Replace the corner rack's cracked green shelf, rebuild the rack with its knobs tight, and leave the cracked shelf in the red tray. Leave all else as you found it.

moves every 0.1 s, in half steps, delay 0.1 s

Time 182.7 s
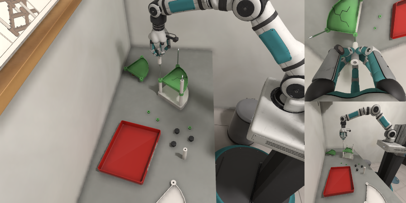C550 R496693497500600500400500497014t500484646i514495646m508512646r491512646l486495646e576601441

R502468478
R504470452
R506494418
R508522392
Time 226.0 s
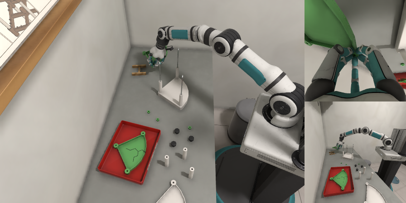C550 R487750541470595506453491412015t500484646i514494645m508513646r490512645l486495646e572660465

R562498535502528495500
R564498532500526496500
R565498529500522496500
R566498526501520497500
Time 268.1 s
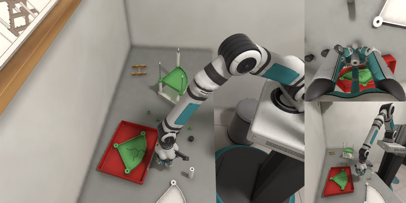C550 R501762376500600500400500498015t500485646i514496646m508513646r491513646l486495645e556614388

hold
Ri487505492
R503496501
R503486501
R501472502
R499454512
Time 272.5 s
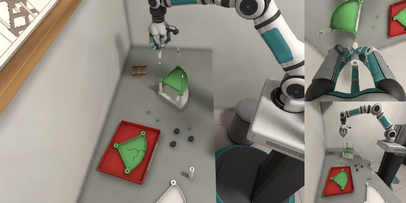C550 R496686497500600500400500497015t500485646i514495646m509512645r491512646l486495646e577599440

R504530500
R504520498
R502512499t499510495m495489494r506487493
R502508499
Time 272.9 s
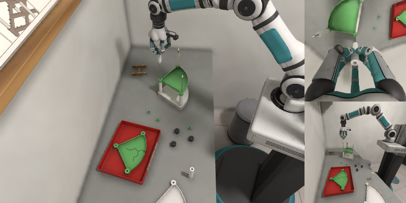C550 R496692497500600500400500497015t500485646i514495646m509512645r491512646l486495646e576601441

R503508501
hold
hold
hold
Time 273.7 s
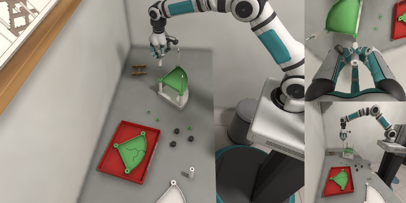C550 R496699497500600500400500498015t500485646i514496646m509512646r491512646l486495646e575603442

R503558501
R502558499
R502560499
R503558501t499510494i487504492r507487491l512505492
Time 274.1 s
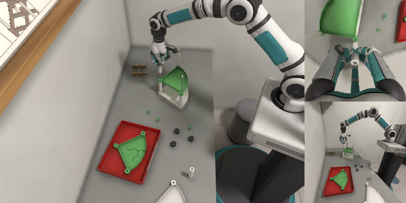C550 R496713497500600500400500498015t500485646i514496646m509512646r491512646l486495646e572607444

R503550501
R503540501
R502530499
R502520499
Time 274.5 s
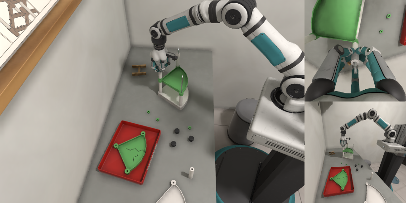C550 R496724497500600500400500498014t500485646i514495646m509512646r491512646l486495645e569611446

R502510499
hold
hold
Rt499508496i490503495m496491495r505490494l509504495
Rt500503498i497501498m499497498r502497498l503501498
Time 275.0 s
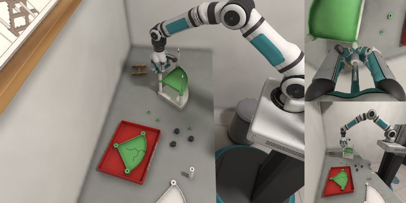C550 R495726497500600500400500498014t500485646i514495646m509512646r491512646l486495645e568613446

Rt500499500i501500500m500501500r500501500l499500500
hold
R503498501t500499500m501500500r499500500
R503494501i501500500m501500500r499500500l499500500
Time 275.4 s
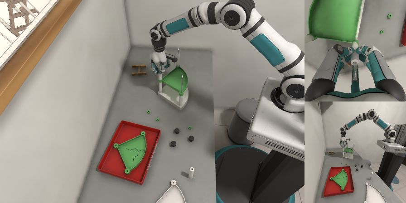C550 R495726497500600500400500498018t500483646i515495646m509514646r490514646l484495646e568613446

R503472501t500497500i503499500m502502500r498502500l497499500
R503448501t500494500i508497500m504506500r496506500l493498500
R502436499i507498500r496505500
R502434499
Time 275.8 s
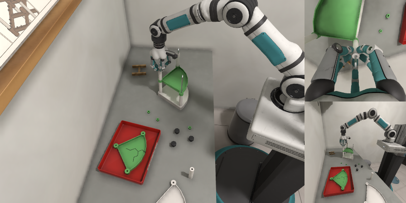C550 R495719497500600500400500498026t500479646i520493646m512517646r487517646l480494646e570610445

R502436499l498499501
R504436498t500499501
R508438485r500501500
R512444462
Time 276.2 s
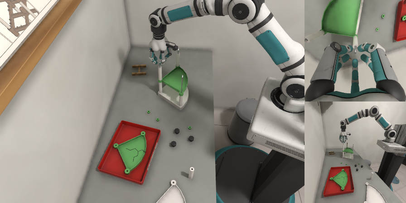C550 R495707497500600500400500498032t500476646i523493646m514520646r486519646l477492646e573605443

R521470424
R530498389
R534516376
R536522375
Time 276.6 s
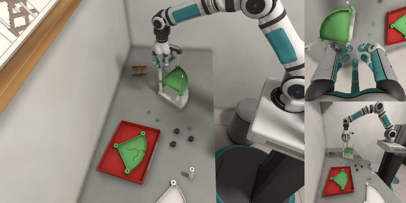C550 R499701482500600500400500497033t500476647i523493646m514520646r486520646l477492647e579595434

R536528375
R534530376
R533534379
R534538380
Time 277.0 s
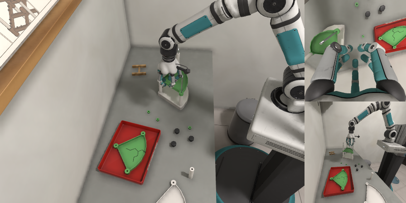C550 R507708451500600501400500498033t500476647i523493646m514520646r486520646l477492647e585587422

R534542380
R535544382
R535544382
R532544381
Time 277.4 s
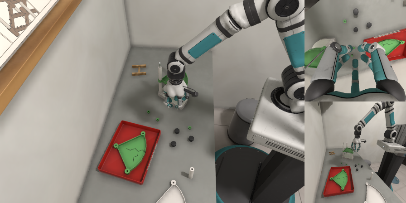C550 R513717425500600501400500498033t500476647i523493646m514520646r486520646l477492647e586585412

R532546381
R535546382
R535544382
R532544381
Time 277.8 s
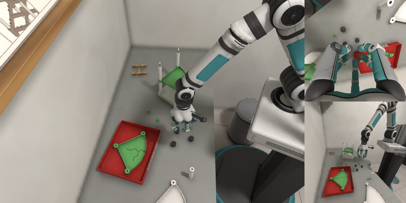C550 R520728398500600501400500498033t500476647i523493646m514520646r486520646l477492647e584585403

R532546381
R530544385
R528538399
R525530414
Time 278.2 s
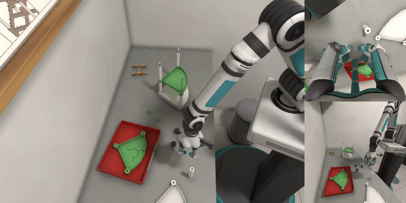C550 R526738373500600501400500498033t500476647i523493646m514520646r486520646l477492647e580589390

R518522436
R513516457
R507508478
hold
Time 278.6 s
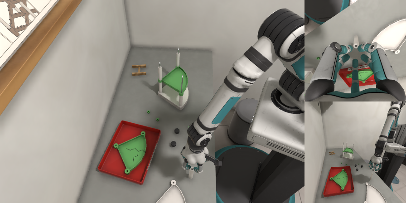C550 R529743360500600501400500498033t500476647i523493646m514520646r486520646l477492647e578593382

hold
hold
hold
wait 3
R503524501
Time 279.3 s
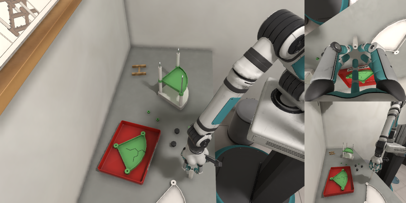C550 R529743360500600500400500498033t500476647i523493646m514520646r486520646l477492647e578593382

R503552501
R503568501
R501566502
R501556502
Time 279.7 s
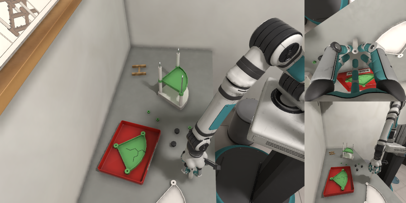C550 R529752360500600500400500498033t500476647i523493646m514520646r486520646l477492647e572599379

R503542501
R503522501
R503506501
hold
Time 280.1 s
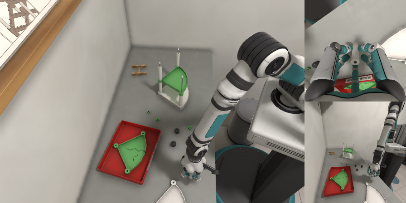C550 R529762360500600500400500498033t500476647i523493646m514520646r486520646l477492647e566605376

hold
Rt500502499i499500500m500499500r501499500l501501500
Rt500506499i496501500m498496500r503496500l505502500
Rt500509500i492503500m496494500r505493500l508503500
Rt500505500i490503500m494492500r506492500l510503500
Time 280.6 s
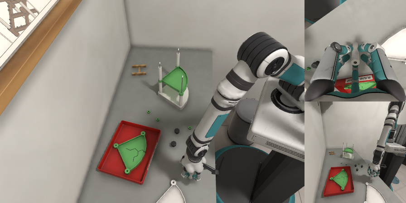C550 R529762360500600500400500498030t500478646i522493646m514519646r486519646l478493647e566605376

Rt500504500i495502500m497496500r503496500l505502500
Rt500504500i496501500m497496500r503496500l504501500
Rt500504498i495502497m497497497r503496497l505502497
Rt500507495i490503493m494491493r507490493l511503493
